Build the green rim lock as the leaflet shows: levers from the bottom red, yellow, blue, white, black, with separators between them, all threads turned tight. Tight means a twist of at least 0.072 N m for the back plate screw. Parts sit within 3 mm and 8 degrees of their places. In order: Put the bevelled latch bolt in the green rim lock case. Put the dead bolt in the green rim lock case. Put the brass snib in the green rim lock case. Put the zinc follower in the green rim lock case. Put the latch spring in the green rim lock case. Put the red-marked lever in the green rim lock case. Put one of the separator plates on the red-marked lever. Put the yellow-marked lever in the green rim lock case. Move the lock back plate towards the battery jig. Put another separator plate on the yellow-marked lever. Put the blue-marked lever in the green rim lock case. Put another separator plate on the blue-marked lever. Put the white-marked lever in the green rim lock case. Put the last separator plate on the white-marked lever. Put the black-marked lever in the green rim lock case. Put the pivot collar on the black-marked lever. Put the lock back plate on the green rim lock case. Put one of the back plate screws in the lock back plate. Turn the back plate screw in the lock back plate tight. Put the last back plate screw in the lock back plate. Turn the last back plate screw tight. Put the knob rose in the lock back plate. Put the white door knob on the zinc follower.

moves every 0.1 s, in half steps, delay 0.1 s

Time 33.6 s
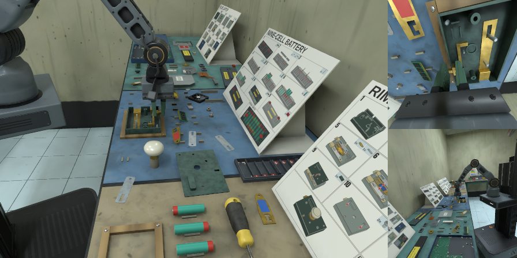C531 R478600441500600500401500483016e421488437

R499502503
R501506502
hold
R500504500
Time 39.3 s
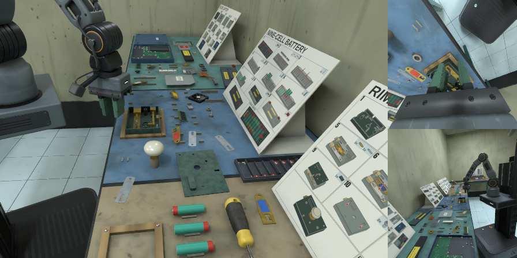C531 R449585408501600500405501532025e394473425

R423478412498544501500
R424478414498540501500
R427478417499536503500
R435480426499530503500
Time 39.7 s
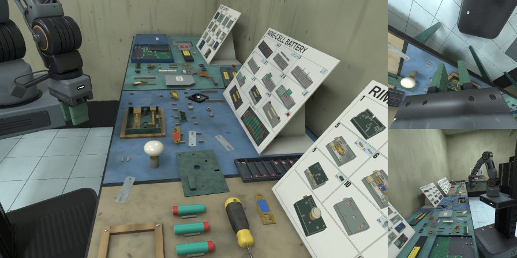C531 R433580389501600501421500561025e384470423

R446484438498522501500
R461490457498512501500
R476494472498506501500
R491496487
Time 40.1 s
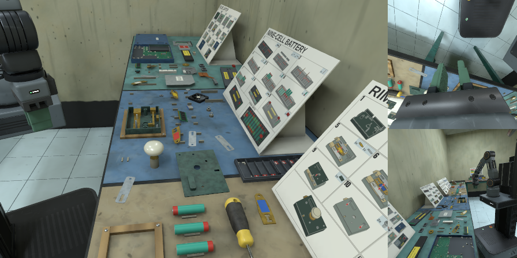C531 R420577376501600501433500574025e379470421

R498498497
hold
hold
B500500502
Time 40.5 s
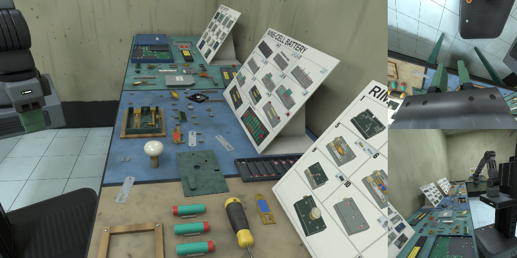C531 R419576374500600500434500575025e378469421

B501500507
B502500515
B503500524
B504500532
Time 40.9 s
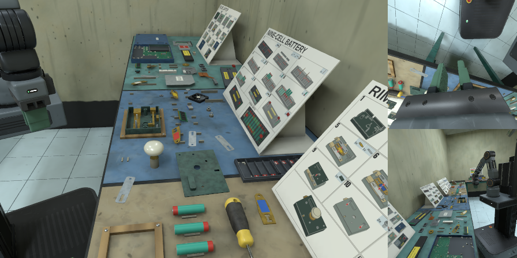C531 R421576376500600500431500573025e379469422

B505500539
B506500545
R501500502 B506500552
B507500557
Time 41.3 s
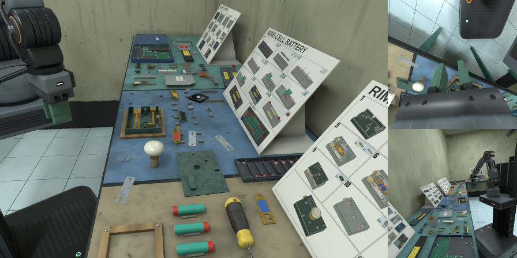C531 R429576386500600500423500563025e381469426

B508500563
B509501567
B509501572
B510501574
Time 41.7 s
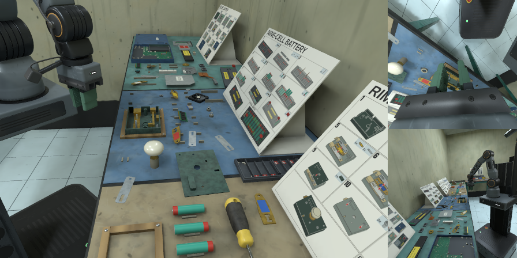C531 R438576404500600500412500547025e383469433

B510501578
R501500502 B510501580
B510501582
B511501581
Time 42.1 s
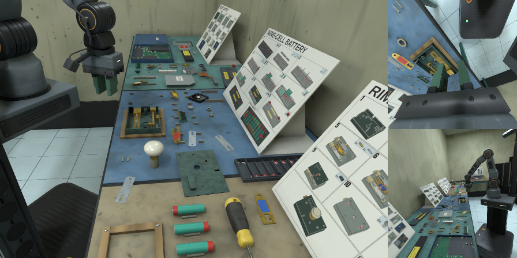C531 R444576427500600500403500524025e384469442

B511501580
B510501581
B510501579
B510501576
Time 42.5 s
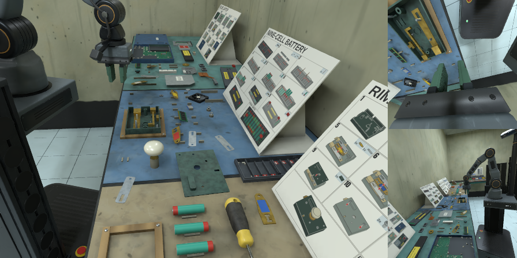C531 R445576452500600500400500500025e383469452

B509501572
B508501567
B508501564
B508501558
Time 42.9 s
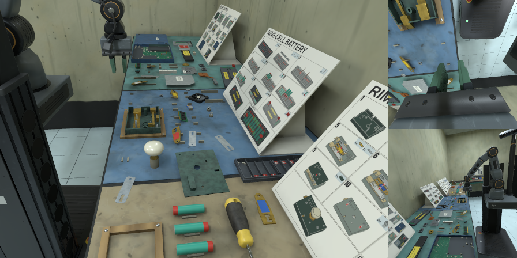C531 R440576474500600500403500478025e379469460

B507501552
B506501545
B505500539
R502500499 B504500531
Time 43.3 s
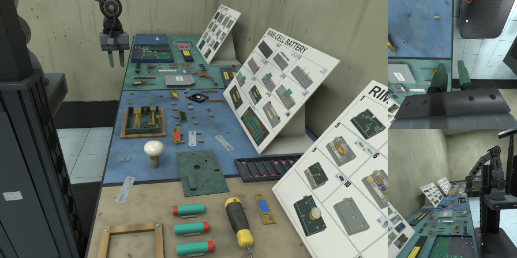C531 R434576488500600500407500463025e376469465

B503500523
B502500517
B500500509
B498500502
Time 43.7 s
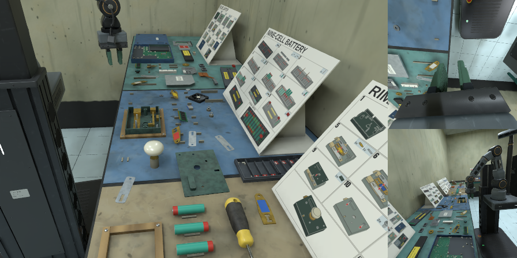C531 R431576494500600500410500457025e374470468

B494500500
B487500499
B480500500
B474500501
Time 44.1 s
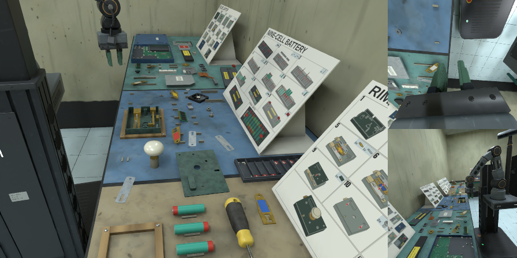C531 R432576490500600500410500457025e375470465

B467500501
B461500501
B456500500
B451500500
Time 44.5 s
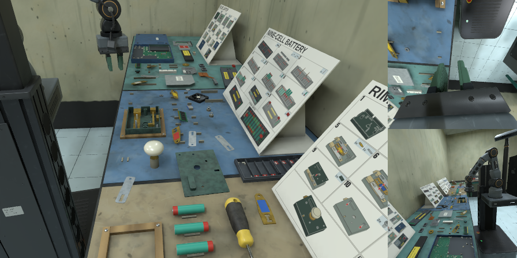C531 R436576475500600500410500457025e379470451

B445500500
B441500500
B438500499
R500500500 B435500499
